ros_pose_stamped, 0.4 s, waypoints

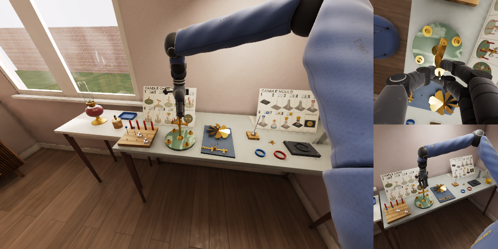R 782 -56 1005, 0 -1 -100, 100 -9 0, 0, tips 0 -8 176, 15 18 178, -15 5 175. Base. Head -7 34. Camera 144 -15 1375, 82 -10 -57, -12 -99 0
pose: {position: {x: 0.7816, y: -0.0563, z: 1.0055}, orientation: {x: 0.738, y: 0.674, z: -0.004, w: 0.001}}
gripper: {position: 0.0000}
thumb: {thumb_x: 0.0000, thumb_y: -0.0078, thumb_z: 0.1760}
index: {index_x: 0.0152, index_y: 0.0177, index_z: 0.1777}
middle: {middle_x: -0.0152, middle_y: 0.0048, middle_z: 0.1755}
base: {forward: 0.0000, left: 0.0000, turn_left: 0.000}
head: {pan: -0.125, tilt: 0.600}

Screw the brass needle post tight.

pose: {position: {x: 0.7831, y: -0.0556, z: 1.0049}, orientation: {x: 0.660, y: 0.751, z: -0.003, w: 0.000}}
gripper: {position: 0.0087}
thumb: {thumb_x: 0.0000, thumb_y: -0.0163, thumb_z: 0.1763}
index: {index_x: 0.0152, index_y: 0.0240, index_z: 0.1779}
middle: {middle_x: -0.0152, middle_y: 0.0126, middle_z: 0.1764}
